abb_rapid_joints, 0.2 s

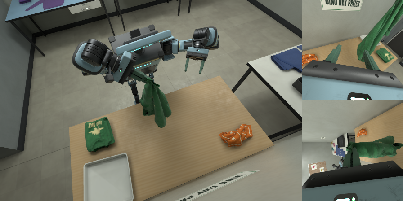R joints 166 15 -91 38 -43 81 44, 573 -69 687, 42 71 -57, 12 -66 -74, 3. L joints 134 63 -56 116 -85 69 25, 492 218 524, 72 -55 -42, -61 -80 0, 67. Torso joints 393. Base. Camera 917 -139 1131, -48 11 -87, 34 94 -7
T_ROB_R: MoveAbsJ [166.2,15.1,-91.5,38.3,-43.1,81.0,44.1], vmax, fine, tool0;
T_ROB_R: g_MoveTo 2.9;
T_ROB_L: MoveAbsJ [134.3,62.6,-55.7,115.5,-85.1,69.2,25.0], vmax, fine, tool0;
T_ROB_L: g_MoveTo 67.3;
Set_torso [392.5];
Set_base [0.0,0.0,0.0];

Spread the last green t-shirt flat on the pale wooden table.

T_ROB_R: MoveAbsJ [167.1,13.9,-91.6,35.8,-42.8,82.4,46.1], vmax, fine, tool0;
T_ROB_R: g_MoveTo 4.7;
T_ROB_L: MoveAbsJ [124.3,71.5,-53.5,121.2,-79.2,59.5,15.1], vmax, fine, tool0;
